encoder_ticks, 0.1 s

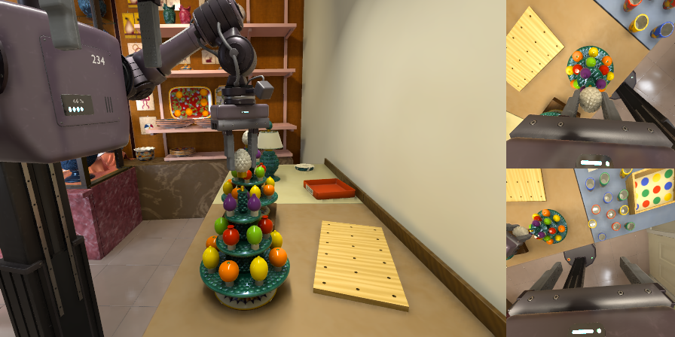R joints -13 146 44 113 -79 56 149, 394 -206 1352, 0 0 -100, 0 -100 0, 110. L joints 123 18 -114 102 -70 27 124, 454 42 1169, 0 0 -100, -76 -65 0, 38. Torso joints 870. Base. Camera 603 -459 1290, -23 94 -25, 97 24 -2
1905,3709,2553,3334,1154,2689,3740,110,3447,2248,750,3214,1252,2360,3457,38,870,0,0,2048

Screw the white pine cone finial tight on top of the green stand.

1905,3709,2552,3333,1155,2689,3740,110,3445,2248,750,3213,1251,2359,3462,28,870,0,0,2048
